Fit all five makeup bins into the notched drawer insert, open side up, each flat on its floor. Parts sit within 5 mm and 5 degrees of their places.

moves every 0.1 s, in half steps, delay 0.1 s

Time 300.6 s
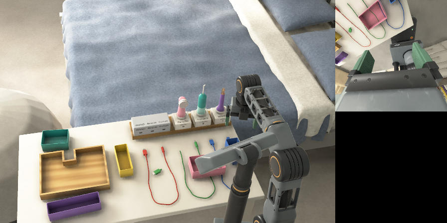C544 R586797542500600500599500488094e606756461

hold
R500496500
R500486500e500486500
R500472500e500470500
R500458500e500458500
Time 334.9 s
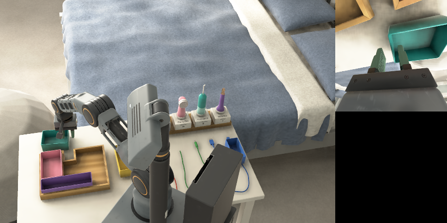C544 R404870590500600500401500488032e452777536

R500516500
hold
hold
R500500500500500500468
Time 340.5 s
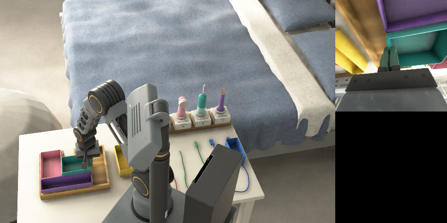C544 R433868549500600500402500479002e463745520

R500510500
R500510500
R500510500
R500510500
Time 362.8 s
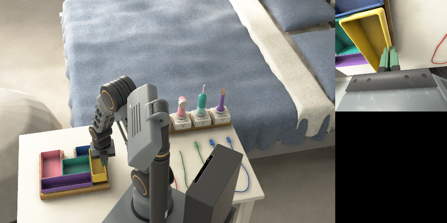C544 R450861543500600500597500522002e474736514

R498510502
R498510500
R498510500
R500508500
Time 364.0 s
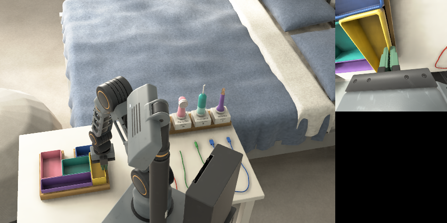C544 R450868544500600500597500522002e470740519

R500510500
R502510498
R502510498
R502510500
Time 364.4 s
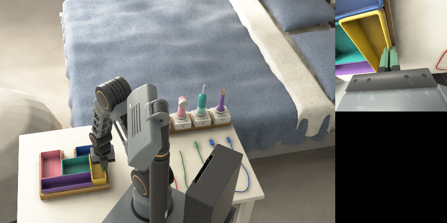C544 R450870543500600500597500522002e469742520

R500510500
R500510500
hold
R500500500
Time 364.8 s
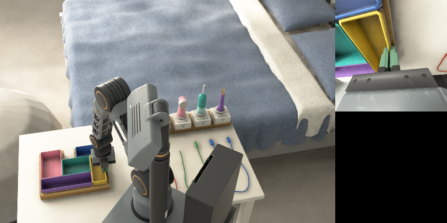C544 R450872543500600500597500522002e468743521

hold
hold
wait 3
R500500500500500500514
R500500500500500500513
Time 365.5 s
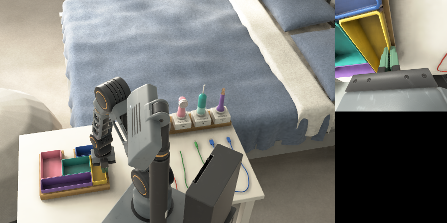C544 R450872543500600500597500522002e468743521

hold
hold
hold
hold
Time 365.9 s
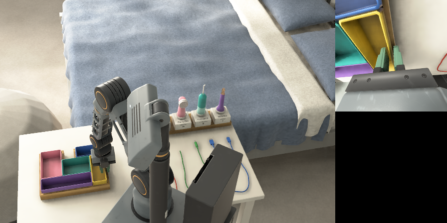C544 R450872543500600500597500522015e468743521

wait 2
R500480500
R500458500
R500440500
R500428500500500500540
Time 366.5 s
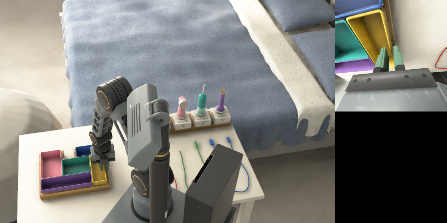C544 R450864543500600500597500522015e472738517

R500416500500500500540
R500410500500500500540
R500416500500500500540
R500428500500500500540
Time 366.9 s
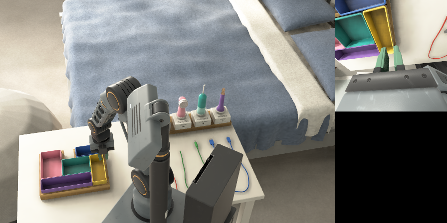C544 R450848543500600500597500522018e480731507

R498444502498500500540
R498458502498500500540
R500478502500500498540
R500492500500500498540
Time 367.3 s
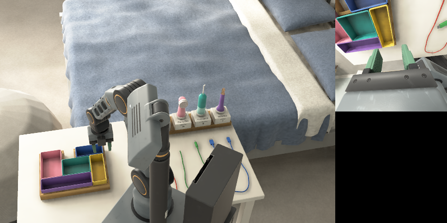C544 R450837543500600500597500522058e487726499

R500500500500500500536
hold
hold
hold
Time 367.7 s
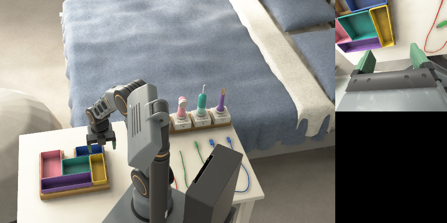C544 R450837543500600500597500522090e487726499

hold
hold
hold
hold
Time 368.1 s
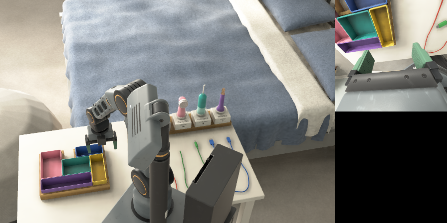C544 R450837543500600500597500522094e487726499

hold
hold
hold
hold
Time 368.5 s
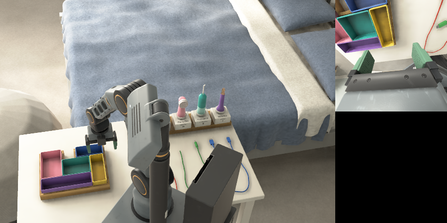C544 R450837543500600500597500522094e487726499

done
